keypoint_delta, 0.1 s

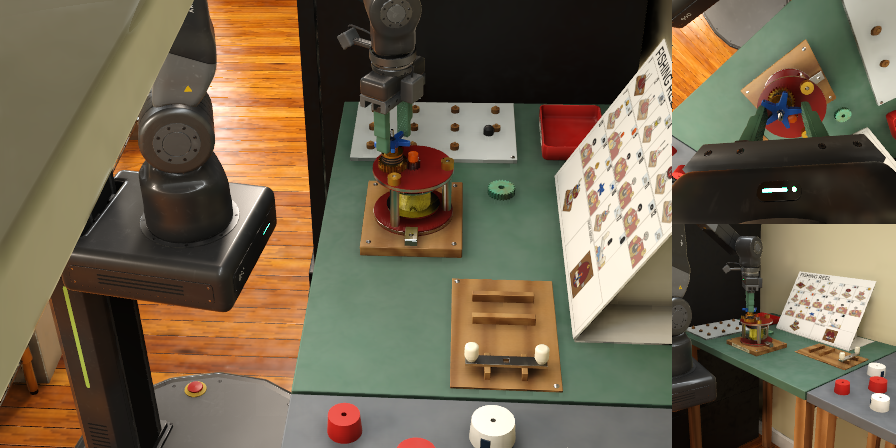R 53 888 1474, 0 100 0, 59 0 81, 48. Base. Camera 1041, -2 58 81, 100 4 0

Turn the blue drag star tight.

R502500498485500530511501470 B500500500
